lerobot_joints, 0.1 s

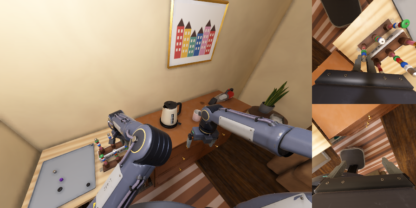R joints 7 4 11 112 -23 67 14, 364 -254 1063, 0 0 -100, 0 -100 0, 110. L joints -59 66 -85 103 51 68 123, 454 171 971, 0 0 -100, 36 93 0, 15. Torso joints 533. Base. Camera 60 -6 1568, 80 -4 -60, -5 -100 0
{"right_j1.pos": 7.2, "right_j2.pos": 3.6, "right_j3.pos": 11.4, "right_j4.pos": 112.2, "right_j5.pos": -22.9, "right_j6.pos": 67.2, "right_j7.pos": 13.8, "right_grip.pos": 100, "left_j1.pos": -59.0, "left_j2.pos": 65.5, "left_j3.pos": -85.0, "left_j4.pos": 102.6, "left_j5.pos": 50.7, "left_j6.pos": 67.8, "left_j7.pos": 122.7, "left_grip.pos": 13, "t1.pos": 533.1, "forward.pos": 0.0, "left.pos": 0.0, "turn_left.pos": 0.0}

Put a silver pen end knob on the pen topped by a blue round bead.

{"right_j1.pos": 7.2, "right_j2.pos": 3.6, "right_j3.pos": 11.4, "right_j4.pos": 112.2, "right_j5.pos": -22.9, "right_j6.pos": 67.2, "right_j7.pos": 13.8, "right_grip.pos": 100, "left_j1.pos": -58.8, "left_j2.pos": 65.8, "left_j3.pos": -84.5, "left_j4.pos": 102.8, "left_j5.pos": 51.1, "left_j6.pos": 67.3, "left_j7.pos": 122.6, "left_grip.pos": 0, "t1.pos": 533.2, "forward.pos": 0.1, "left.pos": -0.1, "turn_left.pos": 0.0}
